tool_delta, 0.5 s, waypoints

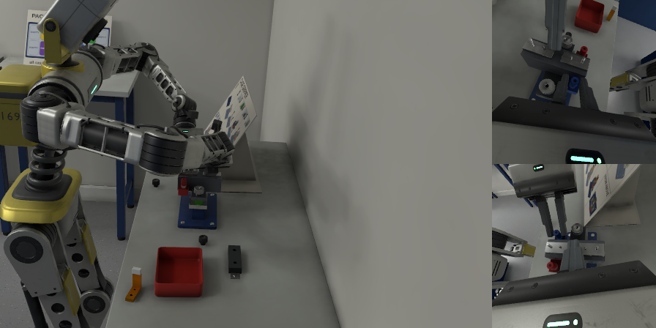R -66 675 1417, -22 64 73, 96 0 29, 0. L -118 701 1463, 12 64 -76, -99 0 -16, 22. Base. Camera 821, 4 42 91, 100 -8 0

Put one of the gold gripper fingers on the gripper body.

R489494452500500500515 L514500469500500500509 B500500500
